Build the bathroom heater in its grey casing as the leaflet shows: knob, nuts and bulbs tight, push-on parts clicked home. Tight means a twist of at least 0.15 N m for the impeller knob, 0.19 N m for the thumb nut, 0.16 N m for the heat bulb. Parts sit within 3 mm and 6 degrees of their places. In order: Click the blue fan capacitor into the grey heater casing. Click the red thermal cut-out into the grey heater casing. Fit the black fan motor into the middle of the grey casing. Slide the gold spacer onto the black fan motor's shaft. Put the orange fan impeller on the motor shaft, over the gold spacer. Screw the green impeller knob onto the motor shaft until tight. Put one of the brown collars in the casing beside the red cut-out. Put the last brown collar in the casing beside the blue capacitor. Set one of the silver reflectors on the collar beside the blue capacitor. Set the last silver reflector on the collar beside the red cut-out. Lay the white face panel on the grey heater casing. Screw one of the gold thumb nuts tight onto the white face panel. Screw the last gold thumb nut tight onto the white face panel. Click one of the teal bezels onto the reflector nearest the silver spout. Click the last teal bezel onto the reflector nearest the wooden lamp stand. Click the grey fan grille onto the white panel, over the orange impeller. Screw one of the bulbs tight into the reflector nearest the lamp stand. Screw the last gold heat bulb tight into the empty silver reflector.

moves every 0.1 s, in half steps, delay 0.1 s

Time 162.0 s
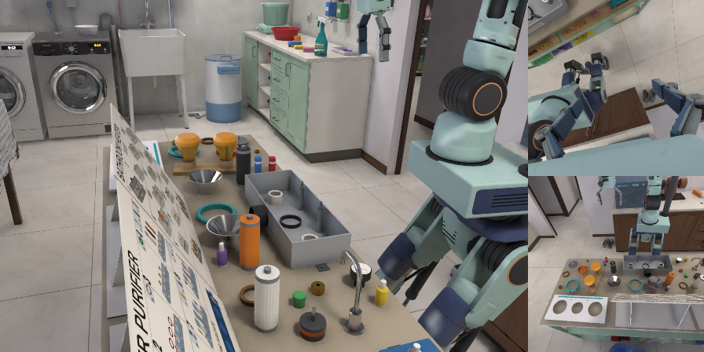C523 R577545567511599499483503598138e634464509

hold
R493506500
R481514498500500500460
R459530494500500503460
R434548491500498503460
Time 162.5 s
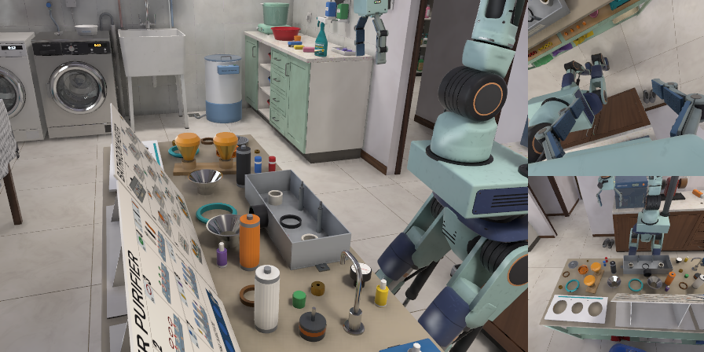C523 R575548567511599499483503598135e632463509

R416560489500498503460
R404568488502498504460
R402570487501498506460
R404570488501498506460
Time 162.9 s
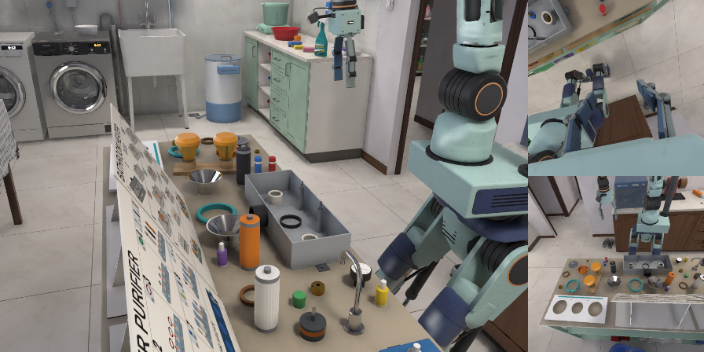C523 R556561564509600499482503598083e607462502

R404572491502498507460
R401572489502498507473
R400572487501498506500
R400572487501498506500
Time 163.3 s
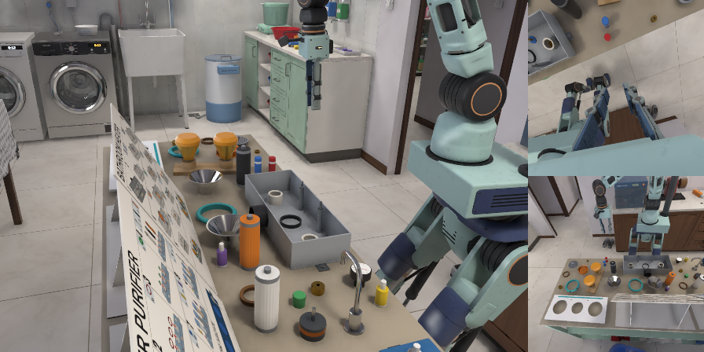C523 R535577561506600500481502598034e581470497

R401572486500498507500
R402572487501498508500e426552502
R407568488
R415562487501498506500
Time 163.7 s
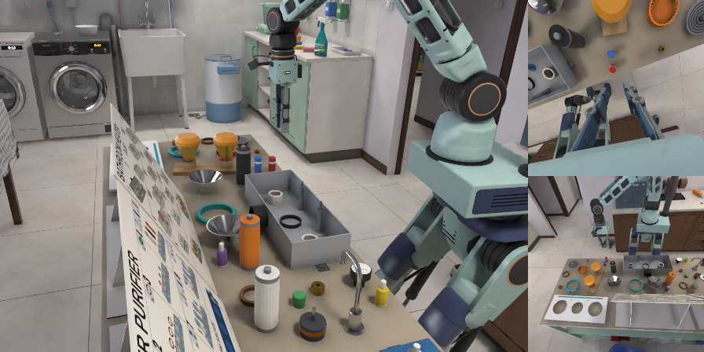C523 R514593559503600500480501598034e562481498

R430552490
R448544493501500506500
R466534495
R485524496499500504500
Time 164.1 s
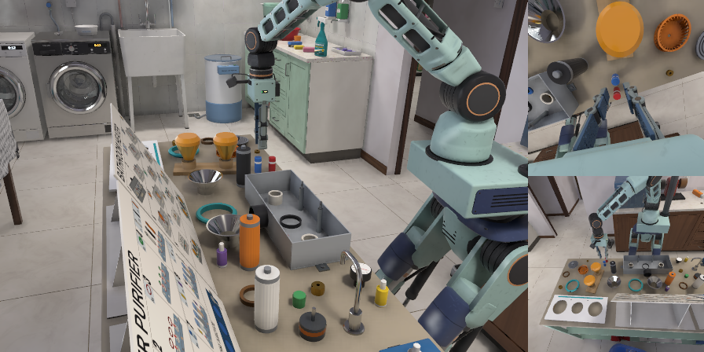C523 R500604557502600500479500598034e551491499

R494514501
hold
hold
hold
hold
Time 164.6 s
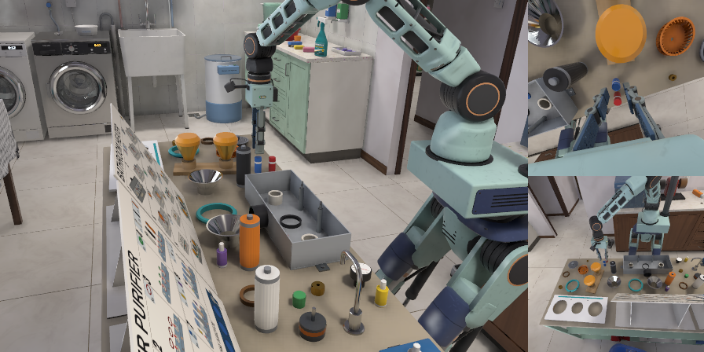C523 R499607557500600500479500598034e550493500

R503512500
R504524501
R502534501
R500536503
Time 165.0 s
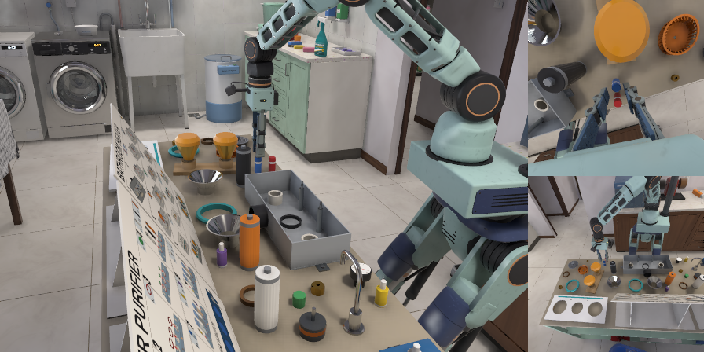C523 R500610557500600500479500598034e549494500

R500530500e486518499
R500520500
R500510500
hold
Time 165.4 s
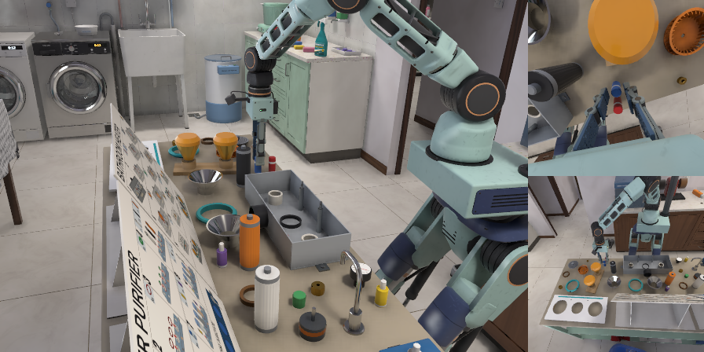C523 R500616557500600500479500598034e546497501

hold
hold
R500500500500500500475
hold
hold
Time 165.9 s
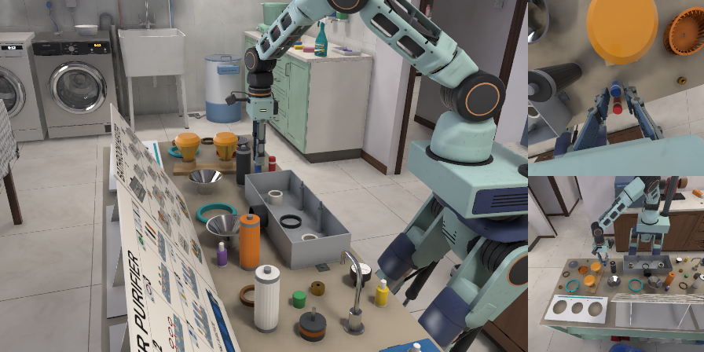C523 R500616557500600500479500598027e546497501

hold
hold
hold
R500490500
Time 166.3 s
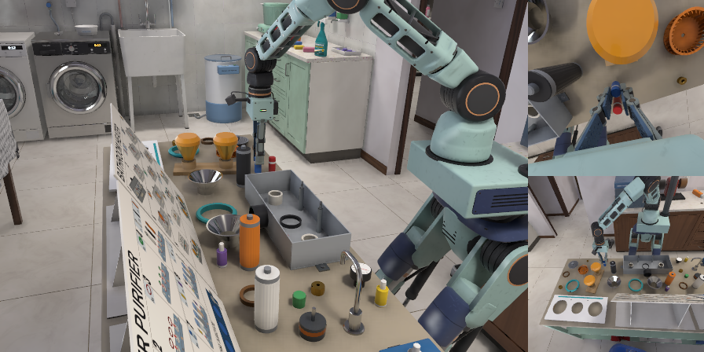C523 R500616557500600500479500598019e546497501

R500474500
R501448496
R502422491
R503406480
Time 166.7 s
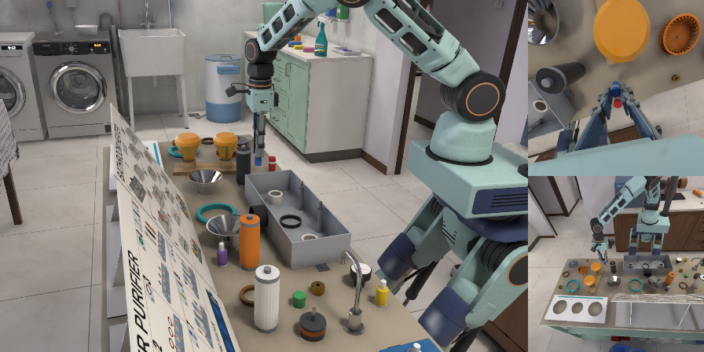C523 R500608556500600500479500598019e549494500

R503404462
R506414439500498497500e547458458
R510430417e551460448
R509452397500498500500e555462446
